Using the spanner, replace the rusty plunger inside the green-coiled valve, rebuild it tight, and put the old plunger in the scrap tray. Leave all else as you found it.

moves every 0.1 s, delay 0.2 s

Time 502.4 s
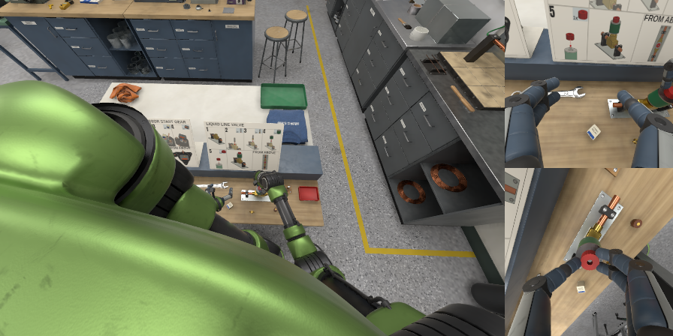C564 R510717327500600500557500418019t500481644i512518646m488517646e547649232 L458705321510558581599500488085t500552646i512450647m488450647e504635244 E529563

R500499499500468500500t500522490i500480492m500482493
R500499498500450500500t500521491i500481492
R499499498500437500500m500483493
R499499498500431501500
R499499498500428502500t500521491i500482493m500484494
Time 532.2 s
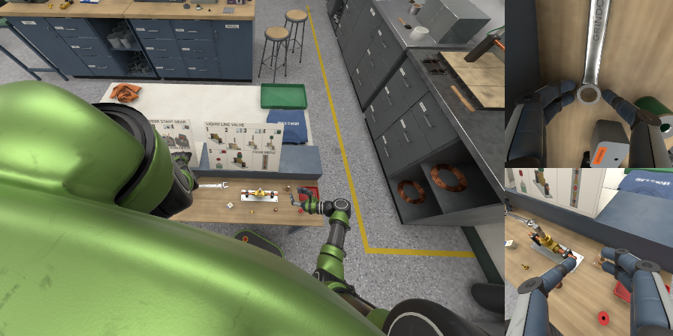C564 R558714317456557569584500554036t500473646i512526647m488526646e556651219 L399751343499600500504500400038t500528645i512473646m488472646e434640304 E529563

Lt500495500i500504500m500504500
Lt500495500i500504500m500504500
Lt500495500m500505500
Lt500499500i500500501m500501500
Lt500495498i500502499m500503499
Lt500492497i500505498m500505498
Lt500491497m500506498
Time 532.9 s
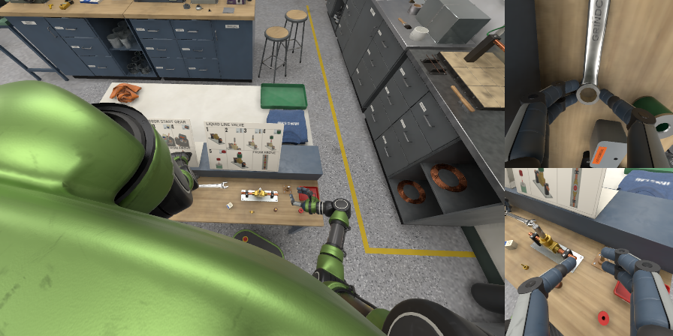C564 R558714317456557569584500554036t500473646i512526647m488526646e556651219 L399751343499600499504500400028t500522645i512478646m488477647e434640304 E529563

Li500506498m500507498
Li500506499
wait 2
L501490499499500505500
L502478499497500510500
L503466499495500516500
L503460496495499518500
L501466485495494515500
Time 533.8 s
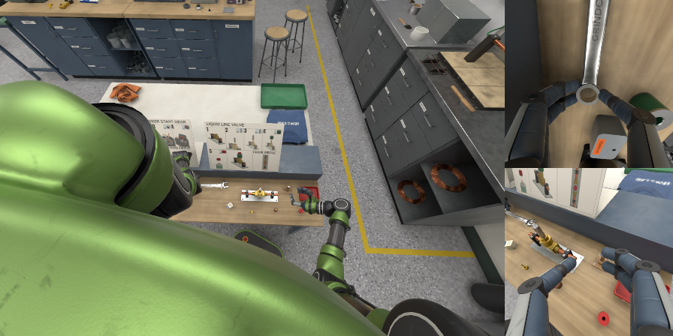C564 R558714317456558569584500554036t500473646i512526647m488526646e557651218 L400747343492600498504498400027t500522645i512478646m488477646e437642301 E529563

L497476473497489510500
L493488463498485505500
L491495458499483502500
L491498456499482501500
L491499457500483500500
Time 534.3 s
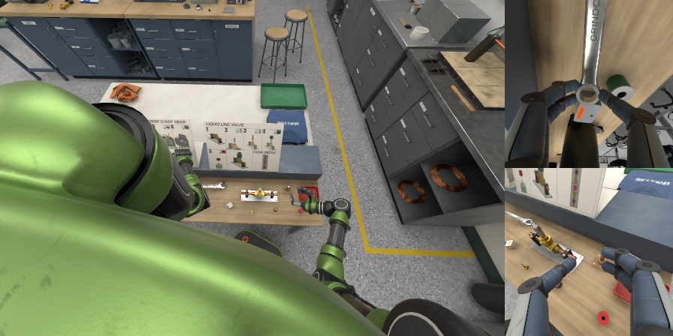C564 R558714317456557569584500554036t500473646i512526647m488526646e556651218 L398737334477597490517494402027t500521645i512478646m488477646e445647289 E529563

L492503463501485499500
L494506471502489497500
L496508481502493496500
L498508490502497497500t500494499i500504499m500505499
L499505496502499498500t500498500i500502500m500502500
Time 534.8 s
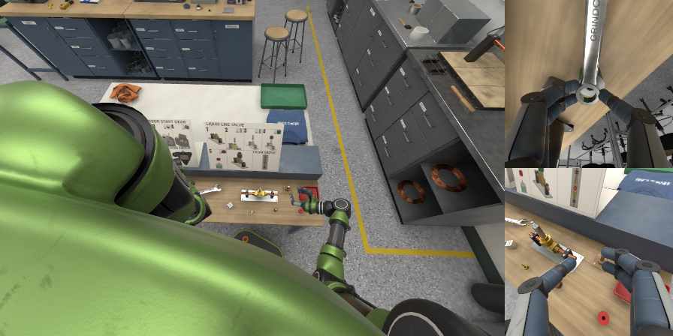C564 R558714317456557569584500554036t500473646i512526647m488526646e556651219 L395738319481597487537494407027t500521645i512478646m488477646e446649281 E529563

Lt500501500i500499500m500499500
Lt500502500i500497500m500498500
Lt500503500i500496500m500496500
Lt500504500i500495500m500495500
Lt500509500i500492500m500492500
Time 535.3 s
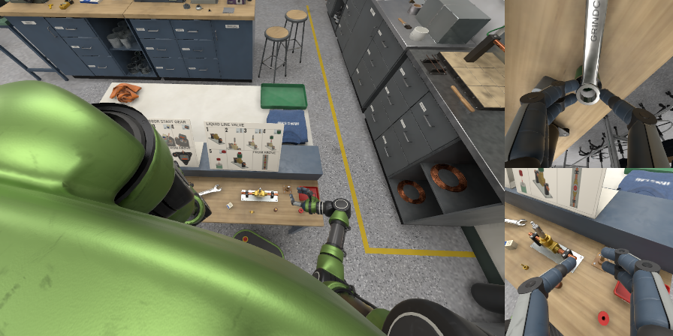C564 R558714317456557569584500554036t500473646i512526647m488526646e556651219 L394740318484598488539495408030t500524645i512477646m488476646e446649280 E529563

Lt500508500m500494500
hold
hold
L502500500
L515503505t500501500
L530506511501500500500
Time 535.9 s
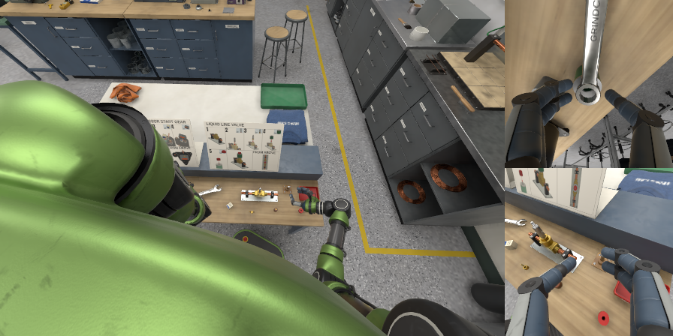C564 R558714317456558569584500554036t500473646i512526647m488526646e556651219 L394740318484598488539495408048t500533646i512468646m488468647e446649280 E529563

L544508516
L551509519502500501500
L551510519
L546509517502500500500
L535507513
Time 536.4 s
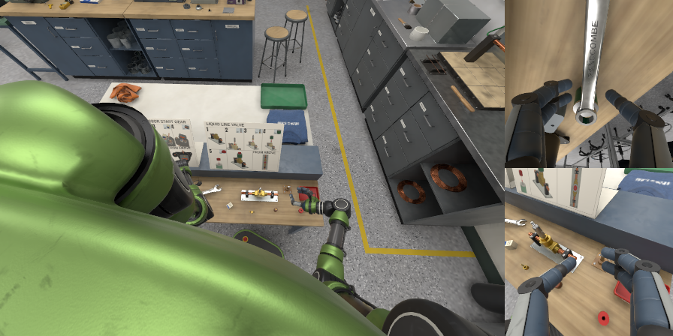C564 R558714317456558569584500554036t500473646i512526647m488526646e556651219 L407742323483598489539496408049t500533646i512468646m488468647e449650279 E529563

L525504508t500496500i500504500m500504500
L515502505501500500500t500495500m500505500
L509501503t500495500i500505500m500505500
Lt500498500i500501500m500501500
L502500500t500495499i500503500m500503500
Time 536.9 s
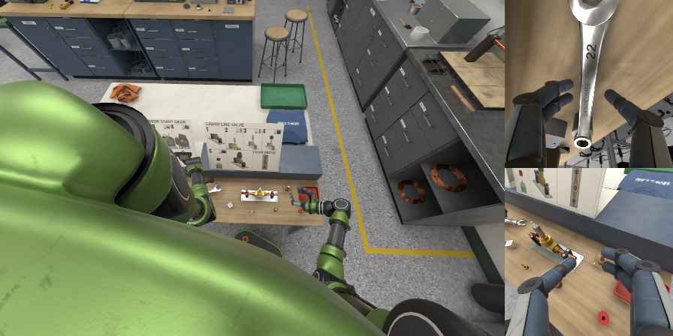C564 R558714317456558569584500554036t500473646i512526647m488526646e556651218 L421745328482598490539498408044t500531646i512470646m488470647e451650279 E529563

Lt500498500i500501500m500501500
Lt500495499i500503500m500504500
Lt500501500i500501500m500501500
hold
L500500500t500500501m500501500
L499502500501499500500t500496499i500502499m500503499
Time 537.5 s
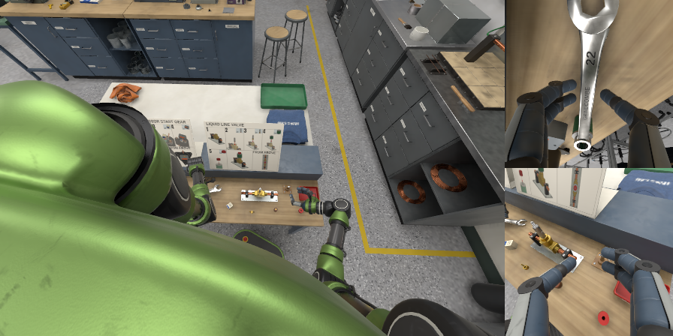C564 R558714317456557569584500554036t500473646i512526647m488526646e556651219 L422746329482598491539498408035t500526645i512474646m488475647e452650279 E529563

L499503501t500497500i500503500m500503500
Lt500495500i500504500m500504500
Li500503501m500504501
L500500499t500496500i500504500m500504500
Lt500496500i500504500m500505500
Lt500495500i500505500m500505500
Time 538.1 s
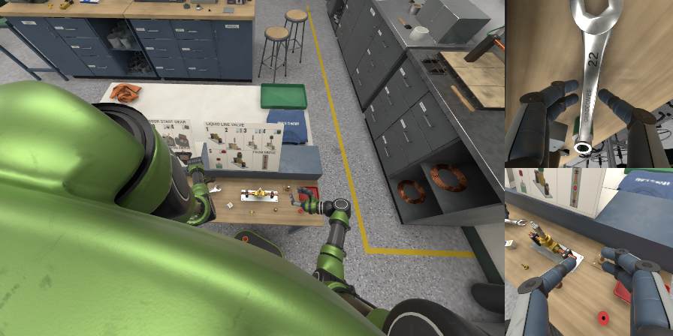C564 R558714317456557569584500554036t500473646i512526647m488526646e556651219 L422747329482598491540499408026t500522645i512478646m488479646e451650280 E529563

Lt500501500i500504500m500505500
Li500504500m500500499
Lt500497499i500501500m500502499
Lt500492498i500502499m500504499
Lt500489497i500503498m500506498
